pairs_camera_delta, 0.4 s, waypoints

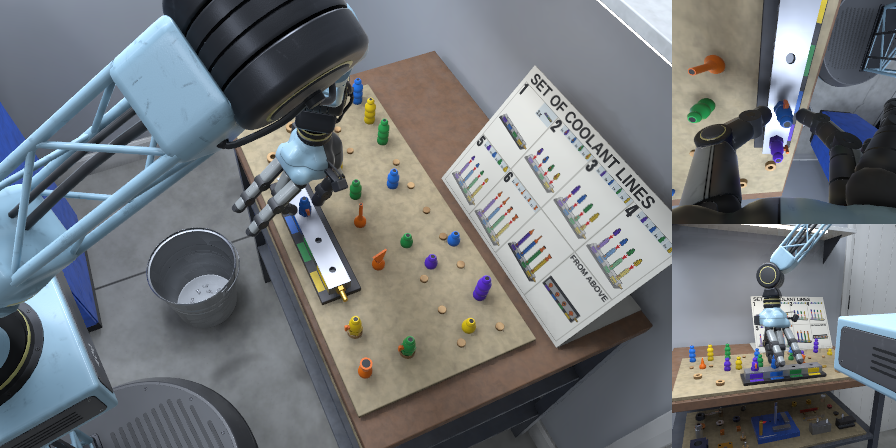R -60 -43 1082, -13 62 78, -86 32 -40, 33, tips 0 -29 176, 30 125 156, 0 27 178, -30 125 157. Base. Camera 957, 0 -56 -83

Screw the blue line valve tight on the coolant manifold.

position x=+0 y=+0 z=+0 rotation rx=+0.0 ry=+0.1 rz=+0.2 grip=-18 thumb thumb_x=+0 thumb_y=+9 thumb_z=+0 index index_x=+0 index_y=+0 index_z=-1 middle middle_x=+0 middle_y=-11 middle_z=+0 ring ring_x=+0 ring_y=+0 ring_z=+0
